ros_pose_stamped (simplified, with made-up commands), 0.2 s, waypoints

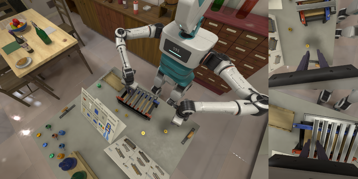R 492 -116 130, 5 2 -100, -24 97 0, 27. L 440 285 193, 0 -1 -100, -97 -24 0, 33. Base. Camera 755 276 986, -31 -40 -86, -73 68 -5
right_pose: {position: {x: 0.4920, y: -0.1158, z: 0.1296}, orientation: {x: -0.123, y: 0.992, z: 0.004, w: 0.028}}
right_gripper: {position: 0.0270}
left_pose: {position: {x: 0.4403, y: 0.2852, z: 0.1925}, orientation: {x: 0.788, y: -0.616, z: 0.003, w: 0.002}}
left_gripper: {position: 0.0333}
base: {forward: 0.0000, left: 0.0000, turn_left: 0.000}

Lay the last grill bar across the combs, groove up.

right_pose: {position: {x: 0.4920, y: -0.1158, z: 0.1436}, orientation: {x: -0.123, y: 0.992, z: 0.004, w: 0.028}}
